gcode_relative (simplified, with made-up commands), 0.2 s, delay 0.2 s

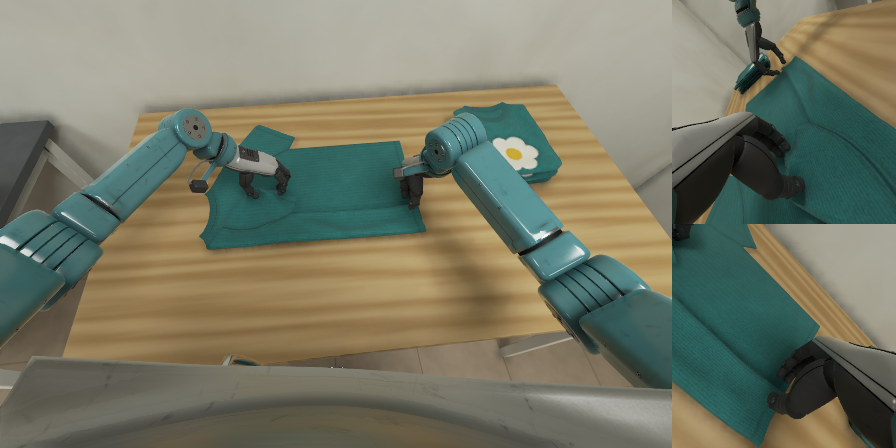R 520 -143 836, -29 -5 -96, 95 15 -29, 25, tips 16 30 123, 21 68 125, 4 71 125. L 536 181 825, 1 0 -100, -32 95 0, 42, tips 15 -18 124, 21 -75 125, 4 -75 125. Base. Camera 118 3 1400, 51 2 -86, 5 -100 0

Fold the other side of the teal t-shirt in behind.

T1 G91 G1 X4.9 Y0.6 Z5.2 A0.0 B-0.3 C0.0 S31.6
T1 M100 (thumb) -0.7 -7.3 1.4
T1 M100 (index) 0.0 3.4 1.0
T2 G91 G1 X8.8 Y1.7 Z-0.1 A0.0 B0.0 C0.0 S41.8
